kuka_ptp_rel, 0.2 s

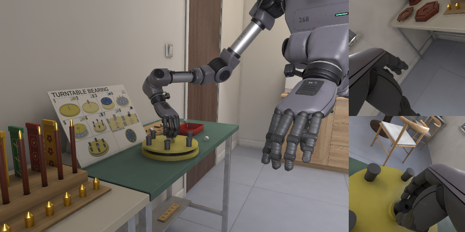R joints 16 31 71 66 -98 -103, 420 -416 78, 1 0 -100, -9 100 0, 24, tips 16 29 124, 22 67 125, 5 69 126, -12 61 122, -31 63 109. L joints 23 -12 88 -12 -74 0, 603 194 205, 0 0 -100, -100 0 0, 96, tips 15 12 123, 26 -105 124, 5 -106 125, -16 -106 122, -40 -102 103. Torso joints 573. Base. Camera 1047 420 360, -60 -78 -19, -79 61 1

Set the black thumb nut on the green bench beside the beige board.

R: PTP_REL {A1 3.08, A2 -1.92, A3 -3.49, A4 -4.29, A5 -4.72, A6 -7.86}
R: GRIP(9.8)
